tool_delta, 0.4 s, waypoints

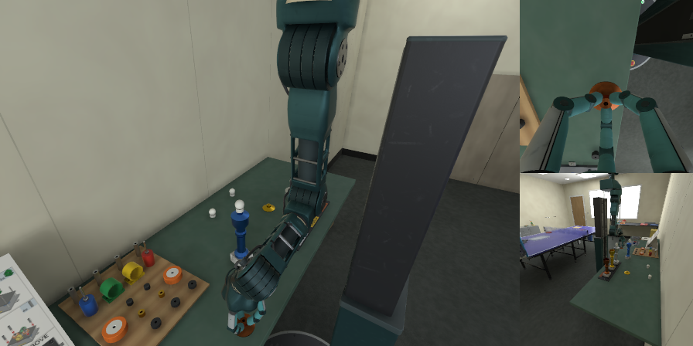R -37 626 378, 0 100 -1, 52 -1 -86, 14, tips 0 -16 152, 12 7 152, -13 8 152. Base. Camera 697, 0 47 88, 100 -1 0

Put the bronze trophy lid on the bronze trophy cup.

R501503499501500501487t499516491i479496490m520497491 B544500501
